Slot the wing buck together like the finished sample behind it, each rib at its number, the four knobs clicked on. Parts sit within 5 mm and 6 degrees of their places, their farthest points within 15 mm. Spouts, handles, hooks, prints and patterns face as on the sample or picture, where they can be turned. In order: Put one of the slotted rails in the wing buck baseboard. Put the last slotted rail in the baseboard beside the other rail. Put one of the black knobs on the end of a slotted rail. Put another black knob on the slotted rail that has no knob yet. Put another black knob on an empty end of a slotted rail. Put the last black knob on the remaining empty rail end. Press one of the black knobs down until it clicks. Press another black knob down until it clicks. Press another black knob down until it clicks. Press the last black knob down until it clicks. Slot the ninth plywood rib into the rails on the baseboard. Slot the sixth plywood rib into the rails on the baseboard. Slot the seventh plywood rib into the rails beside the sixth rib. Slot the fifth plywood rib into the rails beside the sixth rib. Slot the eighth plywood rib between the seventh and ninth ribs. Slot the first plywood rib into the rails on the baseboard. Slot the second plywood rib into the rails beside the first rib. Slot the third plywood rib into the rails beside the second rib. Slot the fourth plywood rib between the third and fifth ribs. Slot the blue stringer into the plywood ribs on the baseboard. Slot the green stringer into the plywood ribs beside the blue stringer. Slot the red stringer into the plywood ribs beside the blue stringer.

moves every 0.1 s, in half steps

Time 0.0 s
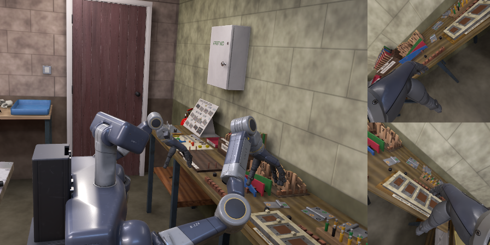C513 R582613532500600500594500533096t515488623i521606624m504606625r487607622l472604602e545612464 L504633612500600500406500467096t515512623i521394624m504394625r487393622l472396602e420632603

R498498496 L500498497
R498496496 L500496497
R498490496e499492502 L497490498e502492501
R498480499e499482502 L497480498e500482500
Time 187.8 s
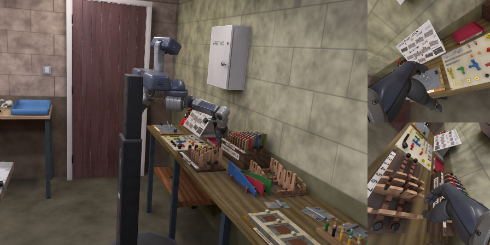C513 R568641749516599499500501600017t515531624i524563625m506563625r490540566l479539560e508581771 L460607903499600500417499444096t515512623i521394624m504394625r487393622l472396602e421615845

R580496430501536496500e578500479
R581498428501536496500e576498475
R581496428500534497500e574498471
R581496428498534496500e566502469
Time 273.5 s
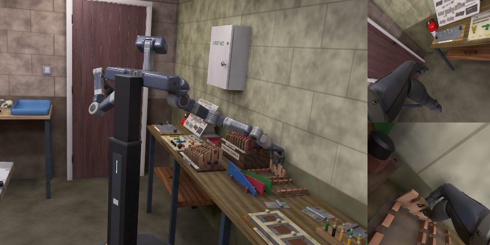C513 R653660726527594482592479532004t515536624i524554626m506555625r490540566l479539559e550604761 L364607878499600500457499410096t515512623i521394624m504394625r487393622l472396602e359615809

Rt502518494i498495497m499493497
Rt502515495i498493497r500500497
Rr500500497l500500498
Rl501500498
Rr500500497l501501498
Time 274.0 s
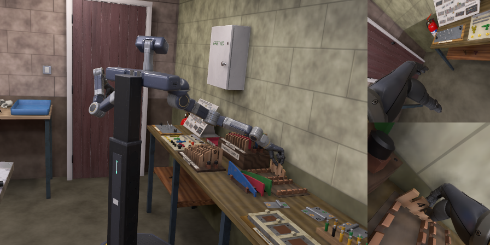C513 R653660726527594482592479532001t515539624i523554625m506555625r491540561l479539555e550604761 L364607878499600500457499410096t515512623i521394624m504394625r487393622l472396602e359615809

Rr500500497l500501498
R498496499
R498478499r499501497l500500498
R500452500e503474512
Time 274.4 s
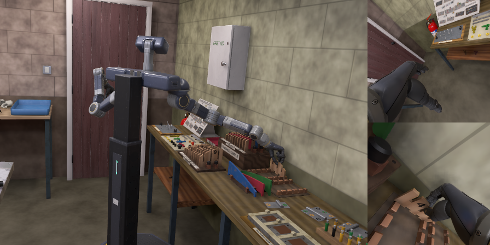C513 R653657726527594482592479532001t515539624i523554625m506555625r490541558l479540553e550604762 L365607878499600500457499410096t515512623i521394624m504394625r487393622l472396602e359615809

R500424497l500501498e504460518
R500404497e507452518
R498394499r500501499e508448516
R498392499500500500500e505446516
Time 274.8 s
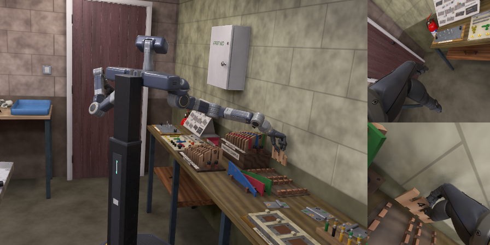C513 R653636727528594482592479532001t515539624i523554625m506554625r490542557l478541552e552594766 L364607878499600500457499410096t515512623i521394624m504394625r487393622l472396602e360615809

R491394498500502500500e501446518
R477400500500508500500r500502499e491450526
R451418506500518500500
R423442513499528502500
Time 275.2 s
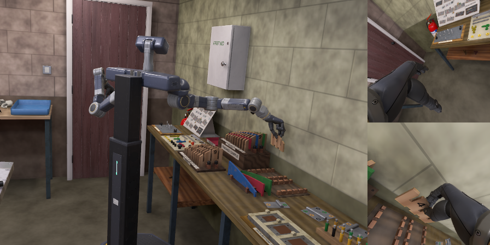C513 R646616728526594479595479523001t515539624i523554625m506554625r490543556l478541551e549584772 L365607878499600500457499410096t515512623i521394624m504394625r487393622l472396602e359615809

R406470515499534502500
R401492516499536502500e407510561
R400502517500538503500e399514555
R401504519500538503500e401516543
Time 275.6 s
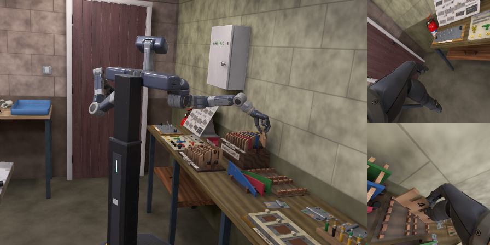C513 R623614732519595473598480496001t515539624i523554625m506554625r490543556l478541551e529585785 L364607878499600500457499410096t515512623i521394624m504394625r487393622l472396602e359615809

R402506521499538502500e399522532
R404508525499538502500e395528524
R404508528499538502500
R406508529500538503500
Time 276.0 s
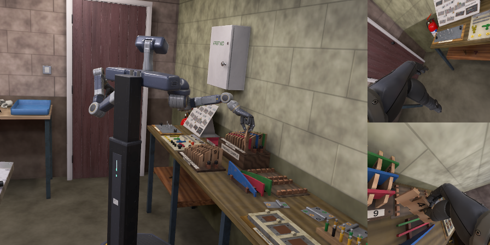C513 R602615738510595469593480469001t515539624i523554625m506554625r490543556l478541551e506591790 L364607878499600500457499410096t515512623i521394624m504394625r487393622l472396602e359615809

R408510533500538503500
R408512536498538503500e417534488
R409514542498538503500e422528484
R411516546500536503500e433524483
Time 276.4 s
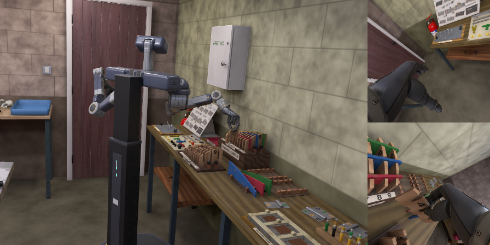C513 R581618747500595468581481444001t515539624i523554625m506554625r490543556l478541551e488598788 L364607878499600500457499410096t515512623i521394624m504394625r487393622l472396602e360615809

R413518550500536503500e443520483
R415520557500536503500e452512484
R419522562500536503500e460504487
R421524563500536503500e470498490
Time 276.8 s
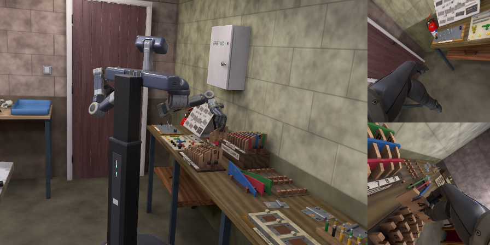C513 R562622760491595470563482425001t515539624i523554625m506554625r490543556l478541551e476601784 L364607878499600500457499410096t515512623i521394624m504394625r487393622l472396602e359615809

R422526564500536503500e474490495
R423528563500536503500e472464504
R430532557500532503500e472440511
R440540550500526503500e479436512
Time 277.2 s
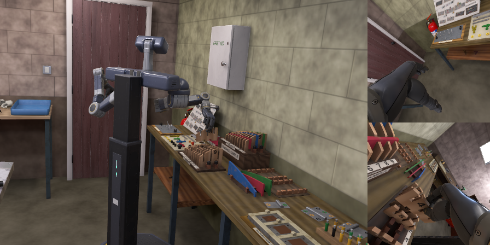C513 R546629774484595473542482411001t515539624i523554625m506554625r490543556l478541551e470595784 L364607878499600500457499410096t515512623i521394624m504394625r487393622l472396602e359615809

R455548537500520503500e488448509
R469554524502514501500e496474505
R483554512502508501500e500502500
R491550506502504501500e504516498
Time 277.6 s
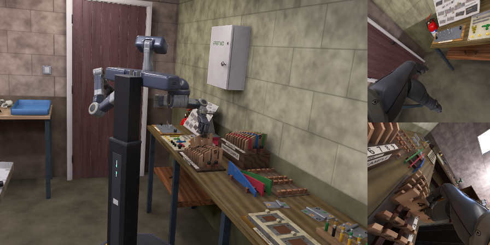C513 R539640779480595475534483408001t515539624i523554625m506554625r490543556l478541551e468589785 L364607878499600500457499410096t515512623i521394624m504394625r487393622l472396602e359615809

R496546499e505522496
R500542497e505520496
R500536497e504514498
R500528497
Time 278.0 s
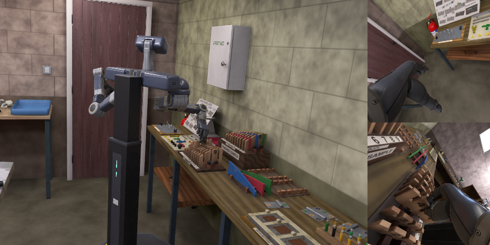C513 R539649779480595475534483407001t515539624i523554625m506554625r490543556l478541551e469593785 L364607878499600500457499410096t515512623i521394624m504394625r487393622l472396602e360615809

R501516496
hold
R501500498
hold
hold
R500498497
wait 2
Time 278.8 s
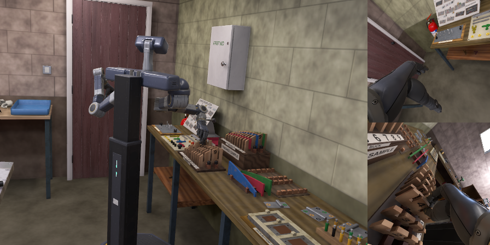C513 R539651779480595475534483407001t515539624i523554625m506554625r490543556l478541551e469594784 L364607878499600500457499410096t515512623i521394624m504394625r487393622l472396602e359615809

hold
R500502497500498500500
R500504497502496501500
R501504496503494502500
R501504496503494502500
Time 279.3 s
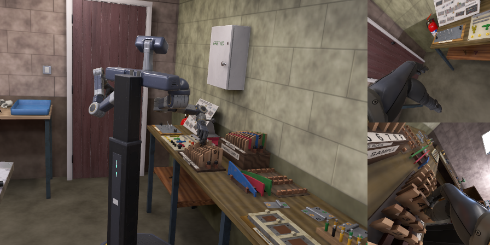C513 R539651779480595476537484408001t515539624i523554625m506554625r490543556l478541551e469594784 L364607878499600500457499410096t515512623i521394624m504394625r487393622l472396602e359615809

R501508496502496501500
R501512498
R501514498500498500500
R500516497
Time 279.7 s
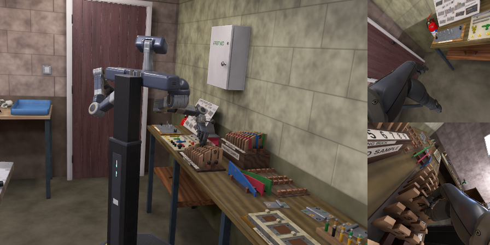C513 R539654779480595476539485409001t515539624i523554625m506554625r490543556l478541551e469596783 L364607878499600500457499410096t515512623i521394624m504394625r487393622l472396602e359615809

R500518497
R500518497
R501518496
R500516497
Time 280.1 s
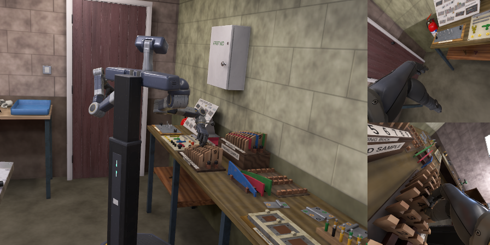C513 R539657779480595476539485409000t515539624i523554625m506554624r490543556l478541551e469597783 L364607878499600500457499410096t515512623i521394624m504394625r487393622l472396602e359615809

R500510497
hold
hold
hold
hold
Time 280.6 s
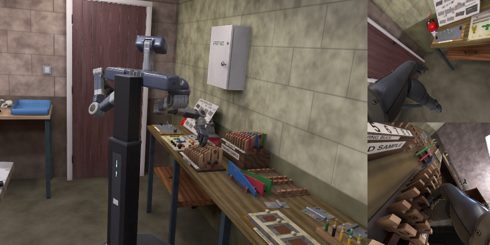C513 R539658779480595476539485409000t515539624i523554625m506554624r490543556l478541551e469598783 L364607878499600500457499410096t515512623i521394624m504394625r487393622l472396602e359615809

R498504496
R500508497i499493497
Rt501508497i500497498m500498498r500499502l500500501e502498501
Rt500499499i500503499m501504500r500498505l501498505
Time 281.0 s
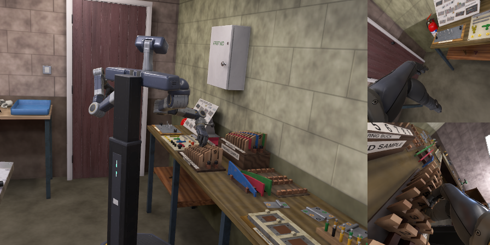C513 R539659780480595476539485409001t515539623i524555625m506555624r490543557l478541552e469598783 L364607878499600500457499410096t515512623i521394624m504394625r487393622l472396602e359615809

Rt500493501i500508500m501508501r500496507
Rt500491501i500508500m500508501r500498507l501498506
R501500496t500492501m500507501
Ri500502500m500506501r500501503l500500503
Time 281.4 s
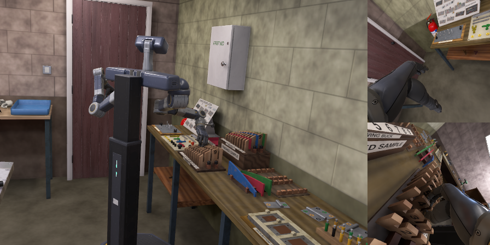C513 R539659780480595476539485409015t515531624i524563625m506560624r490540564l479539559e469598783 L364607878499600499457499410096t515512623i521394624m504394625r487393622l472396602e359615809

Rm500507502r500500502
Rt500498501
Rm500508502
hold
Rm500508502
Rt500497500
R499498494m500508503
R499482494m501509503
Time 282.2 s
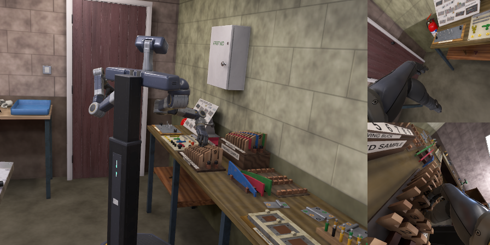C513 R539659780480595476539485409016t515532624i523563625m506561625r490540566l479539560e469598783 L364607878499600499457499410096t515512623i521394624m504394625r487393622l472396602e359615809

R499464494
R500450493t500500501e491474506
R500444497t500501500m500499499
R500454500t500502500m499495499
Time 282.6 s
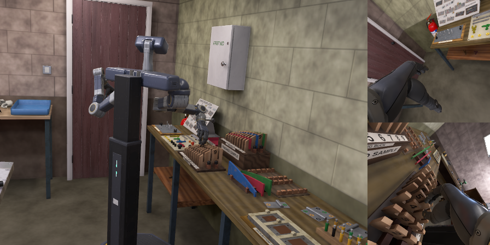C513 R539649779480595476539485409022t515529625i523563625m507569627r490540566l479539560e468593784 L364607878499600500457499410096t515512623i521394624m504394625r487393622l472396602e359615809

R501472498m499494498
R500486497
hold
hold
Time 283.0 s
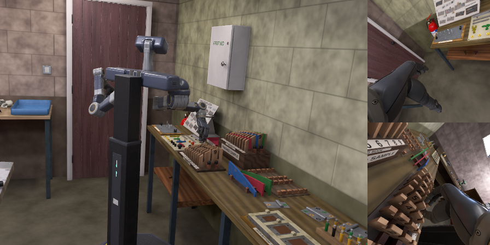C513 R539645779480595476539485409018t515531625i523563625m506563625r490540566l479539560e467592784 L364607878499600500457499410096t515512623i521394624m504394625r487393622l472396602e359615809

hold
B497499502
B490497507
B479494514
